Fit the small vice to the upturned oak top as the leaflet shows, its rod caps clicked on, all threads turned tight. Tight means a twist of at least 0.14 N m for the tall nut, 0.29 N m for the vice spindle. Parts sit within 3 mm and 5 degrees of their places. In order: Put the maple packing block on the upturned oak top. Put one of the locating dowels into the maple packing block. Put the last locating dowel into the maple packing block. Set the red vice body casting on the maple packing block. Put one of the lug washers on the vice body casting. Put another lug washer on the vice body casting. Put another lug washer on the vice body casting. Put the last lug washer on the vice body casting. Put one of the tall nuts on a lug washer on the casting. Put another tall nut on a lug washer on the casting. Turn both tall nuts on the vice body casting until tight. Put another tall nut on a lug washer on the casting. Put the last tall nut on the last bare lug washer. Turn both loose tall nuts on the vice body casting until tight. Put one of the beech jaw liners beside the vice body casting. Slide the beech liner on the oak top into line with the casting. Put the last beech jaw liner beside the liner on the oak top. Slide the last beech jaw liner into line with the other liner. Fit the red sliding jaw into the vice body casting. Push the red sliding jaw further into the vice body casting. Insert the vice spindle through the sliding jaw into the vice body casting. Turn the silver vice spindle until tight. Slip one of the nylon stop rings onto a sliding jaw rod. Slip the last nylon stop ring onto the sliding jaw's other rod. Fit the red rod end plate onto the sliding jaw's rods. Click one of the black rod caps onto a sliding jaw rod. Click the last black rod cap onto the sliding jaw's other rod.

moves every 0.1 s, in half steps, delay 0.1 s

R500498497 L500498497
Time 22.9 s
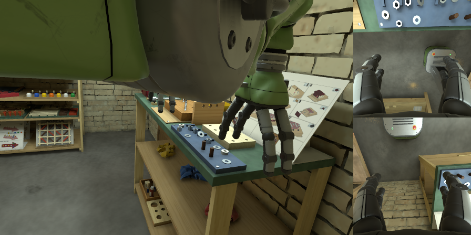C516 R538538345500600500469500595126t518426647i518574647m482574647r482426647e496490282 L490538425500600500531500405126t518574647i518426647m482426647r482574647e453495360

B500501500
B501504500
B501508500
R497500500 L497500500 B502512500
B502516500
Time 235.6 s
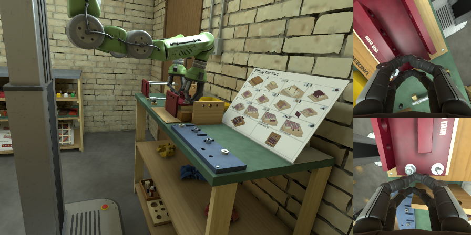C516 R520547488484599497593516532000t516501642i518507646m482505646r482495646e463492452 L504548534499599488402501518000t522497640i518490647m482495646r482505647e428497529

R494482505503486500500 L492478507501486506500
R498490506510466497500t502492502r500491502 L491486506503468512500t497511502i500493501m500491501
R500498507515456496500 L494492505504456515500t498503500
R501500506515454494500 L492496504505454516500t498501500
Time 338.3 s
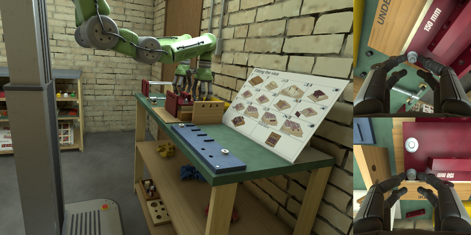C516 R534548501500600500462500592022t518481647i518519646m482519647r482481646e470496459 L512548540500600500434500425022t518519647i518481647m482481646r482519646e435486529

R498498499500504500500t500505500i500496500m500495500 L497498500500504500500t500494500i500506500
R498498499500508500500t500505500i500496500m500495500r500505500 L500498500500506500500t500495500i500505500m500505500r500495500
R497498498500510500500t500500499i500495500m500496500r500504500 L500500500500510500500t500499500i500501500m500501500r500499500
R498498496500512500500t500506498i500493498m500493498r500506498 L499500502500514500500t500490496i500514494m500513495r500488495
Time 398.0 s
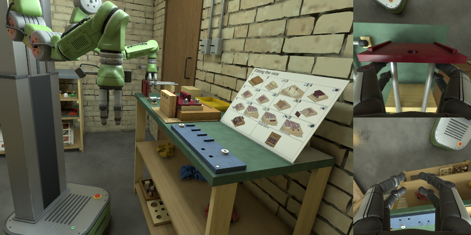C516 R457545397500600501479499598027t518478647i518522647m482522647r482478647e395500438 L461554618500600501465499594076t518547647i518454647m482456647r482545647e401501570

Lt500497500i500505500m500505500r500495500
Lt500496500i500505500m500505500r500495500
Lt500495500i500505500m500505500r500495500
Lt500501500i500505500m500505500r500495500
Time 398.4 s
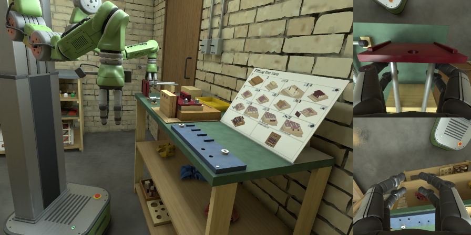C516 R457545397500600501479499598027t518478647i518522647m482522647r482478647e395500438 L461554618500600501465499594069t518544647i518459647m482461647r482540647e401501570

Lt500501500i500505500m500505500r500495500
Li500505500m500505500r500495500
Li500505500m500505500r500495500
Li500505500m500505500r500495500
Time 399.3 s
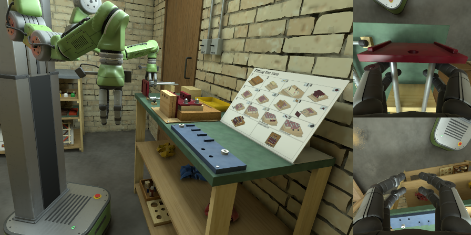C516 R457545397500600501479499598027t518478647i518522647m482522647r482478647e395500438 L461554618500600501465499594058t518543647i518469647m482469646r482533647e401501570

Lt500473494i500534486m500535486
Li500532489m500533488r500466488
Lm500532490r500468490
Li500530490
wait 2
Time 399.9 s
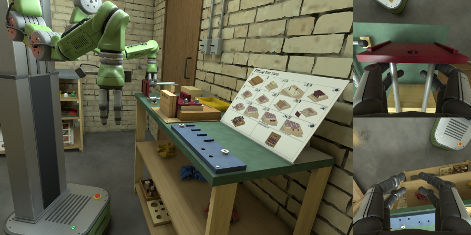C516 R457545397500600500479499598027t518478647i518522647m482522647r482478647e395500438 L461555618500600500465500594048t518538645i518474643m482474644r482527643e401502570

hold
L498492499
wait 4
Re501502498 Le502484501
hold
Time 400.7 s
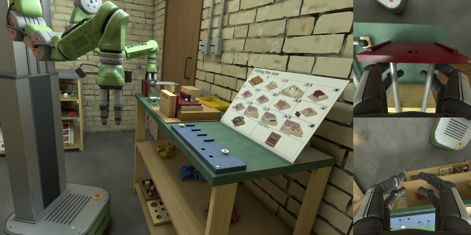C516 R457544397500600500479499598027t518478647i518522647m482522647r482478647e395500438 L461555618500600500465500594048t518538645i518474643m482474644r482527644e401502570

hold
hold
hold
L498476496
L498462493
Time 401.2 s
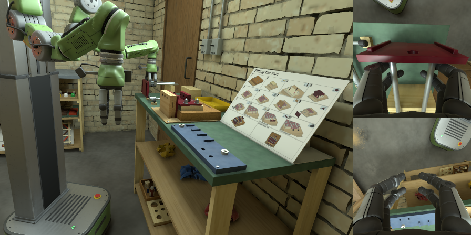C516 R457545397500600500479499598027t518478647i518522647m482522647r482478647e395501438 L461555618500600500465500594048t518538645i518474643m482474644r482527644e401500570

L496452479499500502500
L492444457
L490456433498502503500
L491474416496502505500
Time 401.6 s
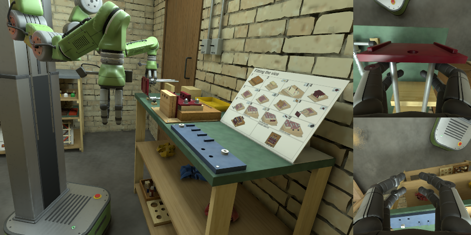C516 R457544397499600500479500598027t518478647i518522647m482522647r482478647e395501438 L461548614500600500465500594049t518538645i518474643m482473644r482527644e399497568

L492494407497500508500
Re503498500 L498500409497500508500e485516474
L501504408
L501508411498500506500
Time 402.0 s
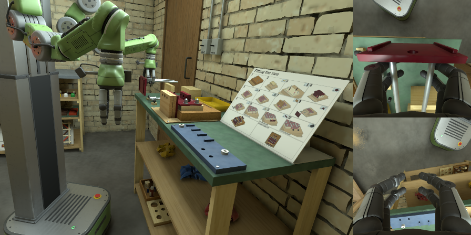C516 R457544397500600500479500598027t518478647i518522647m482522647r482478647e395500438 L460547596496600499465500594049t518538645i518474643m482473644r482527644e394497561

L500506410498500506500
L498506409498500506500
L497488498500500500500
hold
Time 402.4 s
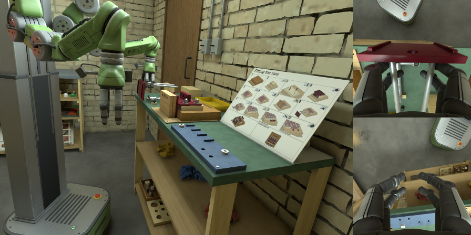C516 R457544397500600500479500598027t518478647i518522647m482522647r482478647e395500438 L460551577493600499465498594049t518538645i518474643m482473644r482527644e390498557

Li500533489m500534488r500469489
hold
hold
L500486497
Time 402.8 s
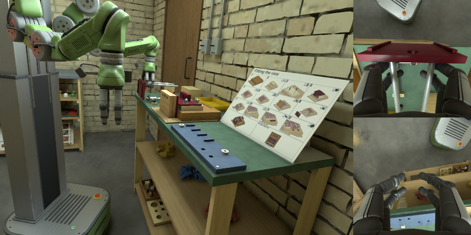C516 R457544397500600500479500598027t518478647i518522647m482522647r482478647e395500438 L460550582494600499465499594049t518538645i518473644m482473644r482526644e391498558

L509484492500500503500e516498505
R497498498 L519482484499500504500e528498506
L519486462497500508500e529494504
L514490438496500512500e524492498
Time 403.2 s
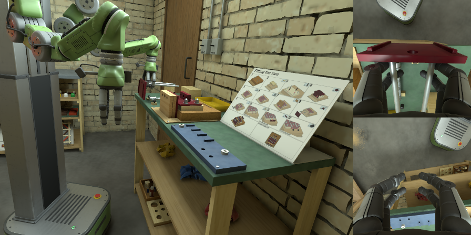C516 R457545397500600500479499598027t518478647i518522647m482522647r482478647e395501438 L463549579492600499465498594049t518538645i518473644m482473644r482526644e395499558

L501496421498500513500e514494491
L495496414499500512500e508494489
L487496413497500510500e502494487
L485496414497500508500e498492486
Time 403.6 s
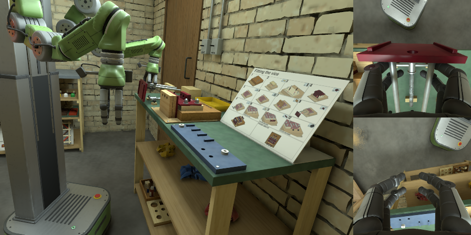C516 R457544397499600500479500598027t518478647i518522647m482522647r482478647e395500438 L463550565485599499465496594049t518538645i518473644m482473644r482526644e396499556

L479492414498500503500
L475488414500500497500
L469482417500500490500
L464478418501500486500
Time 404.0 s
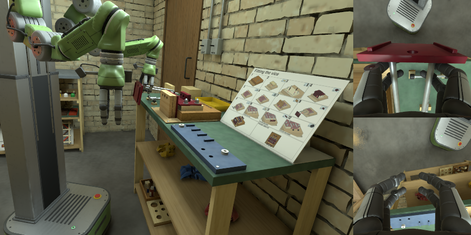C516 R457545397499600500479499598027t518478647i518522647m482522647r482478647e395500438 L459551545485599499465496594049t518538645i518473644m482473644r482526644e390498553

L460476420502500481500
L457474421500500480500
L459476422499500482500
L461480421498500483500
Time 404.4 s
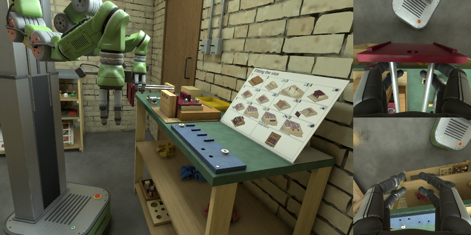C516 R457545396500600501479499598027t518478647i518522647m482522647r482478647e395500438 L452548530498600501465498594049t518538645i518473644m482473644r482526644e381499555

L465488419498500489500
L467492418496500495500
L469494417
L473498420499500502500
